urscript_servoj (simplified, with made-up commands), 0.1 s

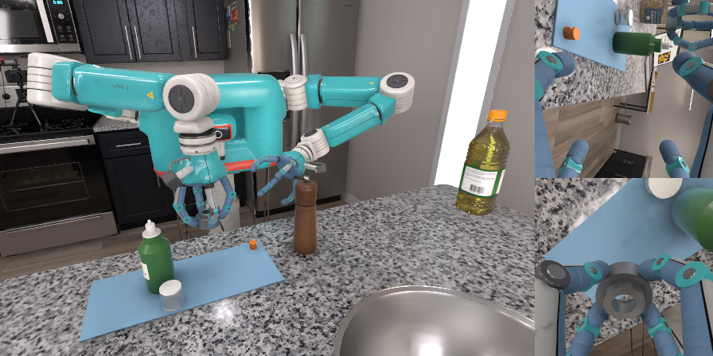R joints 100 35 -86 74 106 -84 -133, 523 -91 147, 1 0 -100, -98 -20 -1, 37, tips 0 -24 123, 24 0 123, 0 26 123, -26 0 123. L joints 75 69 -103 144 -32 -35 -27, 358 79 119, 50 -82 -29, 71 20 67, 97, tips 0 56 123, 55 0 123, 0 -55 123, -55 0 123. Torso joints 486. Base. Camera 1014 -120 410, -89 26 -37, 29 96 -3
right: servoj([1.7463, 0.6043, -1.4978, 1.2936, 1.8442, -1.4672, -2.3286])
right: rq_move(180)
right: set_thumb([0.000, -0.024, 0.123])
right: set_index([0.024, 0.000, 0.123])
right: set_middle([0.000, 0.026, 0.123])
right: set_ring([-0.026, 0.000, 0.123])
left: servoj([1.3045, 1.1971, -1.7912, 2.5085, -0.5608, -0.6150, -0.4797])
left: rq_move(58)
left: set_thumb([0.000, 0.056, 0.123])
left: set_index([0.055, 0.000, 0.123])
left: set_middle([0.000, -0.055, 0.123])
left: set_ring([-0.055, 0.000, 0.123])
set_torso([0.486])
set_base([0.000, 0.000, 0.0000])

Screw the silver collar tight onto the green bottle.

right: servoj([1.7673, 0.6529, -1.4795, 1.3256, 1.8615, -1.5009, -2.3868])
right: rq_move(210)
right: set_thumb([0.000, -0.012, 0.118])
right: set_index([0.008, 0.000, 0.116])
right: set_middle([0.000, 0.009, 0.115])
right: set_ring([-0.008, 0.000, 0.115])
left: servoj([1.5736, 1.0175, -2.0807, 2.5152, -0.6505, -0.8519, -0.2678])
left: set_thumb([0.000, 0.055, 0.123])
set_torso([0.484])
